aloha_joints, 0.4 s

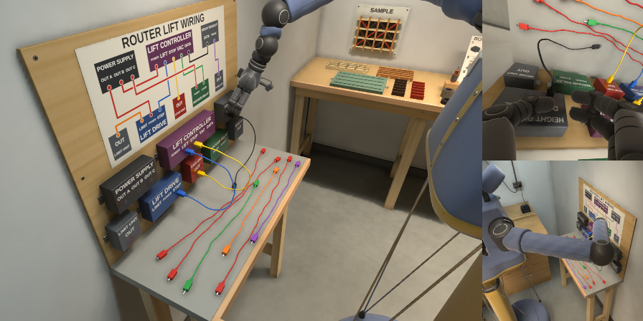R joints 102 53 -116 115 -53 -15 51, 783 -272 251, 38 15 -91, -14 99 10, 24, tips 0 -24 158, 15 23 160, -15 22 160. Torso joints 868. Base. Camera 335 681 768, 33 -74 -58, -91 -40 0
[1.779, 0.933, -2.019, 2.009, -0.929, -0.270, 0.882, 0.16, 0.000, -0.024, 0.158, 0.015, 0.023, 0.160, -0.015, 0.022, 0.160, 0.868, 0.000, 0.000, 0.000]

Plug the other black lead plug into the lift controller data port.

[1.796, 0.902, -2.020, 2.001, -0.901, -0.130, 0.627, 0.16, 0.000, -0.024, 0.158, 0.015, 0.023, 0.160, -0.015, 0.022, 0.160, 0.868, 0.000, 0.000, 0.000]
